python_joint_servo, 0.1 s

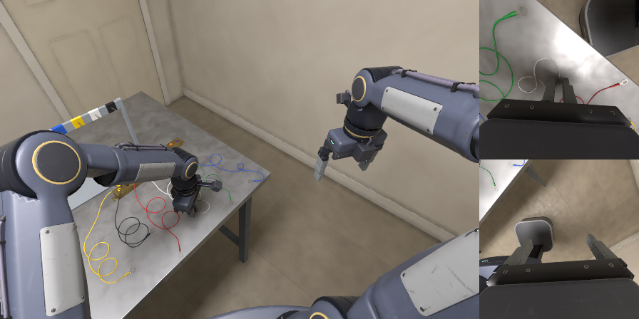R joints 9 2 -5 103 -20 71 -8, 366 -358 1069, 0 0 -100, 0 -100 0, 110. L joints -15 59 10 87 -37 48 -67, 494 11 836, 0 0 -100, -89 45 0, 14. Torso joints 528. Camera 49 -22 1540, 65 -17 -74, -26 -97 0
right.servo_j([0.159, 0.036, -0.080, 1.805, -0.356, 1.236, -0.132])
right.gripper.move(0.110)
left.servo_j([-0.267, 1.036, 0.167, 1.514, -0.650, 0.846, -1.177])
left.gripper.move(0.014)
torso.move(0.528)

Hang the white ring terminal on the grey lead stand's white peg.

left.servo_j([-0.266, 1.041, 0.164, 1.514, -0.653, 0.839, -1.174])
